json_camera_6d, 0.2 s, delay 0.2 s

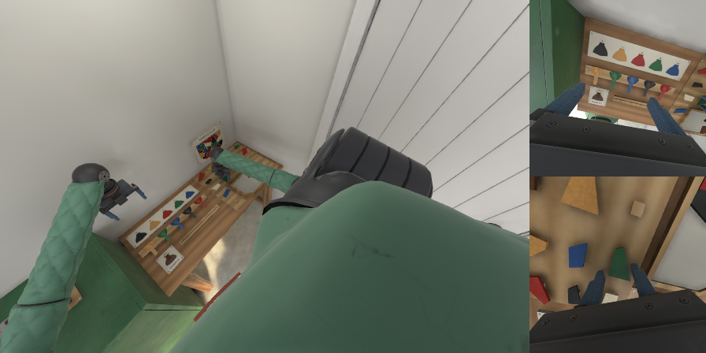R -257 9 1129, -1 60 80, 99 11 -8, 47. L -562 126 738, -1 61 80, 57 -65 50, 110. Base. Camera 930, 1 -60 -80
{"right": {"position": [-0.257, 0.009, 1.129], "rotation": [0.135, -0.789, 0.600, 0.991, 0.111, -0.077], "gripper": 0.047}, "left": {"position": [-0.562, 0.126, 0.738], "rotation": [-0.825, -0.452, 0.339, 0.565, -0.654, 0.503], "gripper": 0.110}, "base": [0.000, 0.000, 0.000]}

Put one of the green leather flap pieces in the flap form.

{"right": {"position": [-0.257, 0.009, 1.129], "rotation": [0.136, -0.789, 0.599, 0.991, 0.112, -0.077], "gripper": 0.034}, "left": {"position": [-0.562, 0.126, 0.738], "rotation": [-0.825, -0.452, 0.339, 0.565, -0.654, 0.503], "gripper": 0.110}, "base": [0.000, 0.000, 0.000]}
